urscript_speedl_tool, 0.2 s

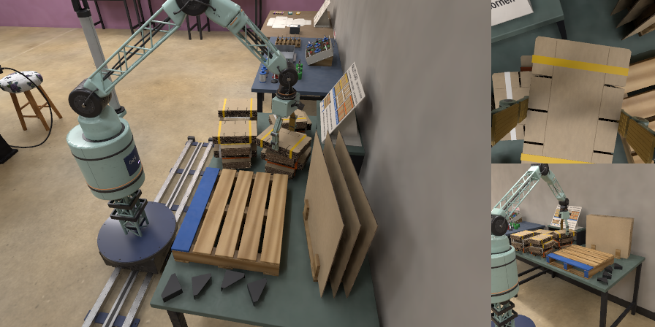R 169 839 1223, 1 100 1, -58 1 -82, 150. Base. Camera 1055, -2 63 78, 100 3 0

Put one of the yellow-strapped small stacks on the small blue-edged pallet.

speedl(in_tool([0.035, 0.229, 0.018, -0.01, 0.01, 0.43]), a=5)
rq_move(51)
set_base([0.000, 0.000, 0.00])
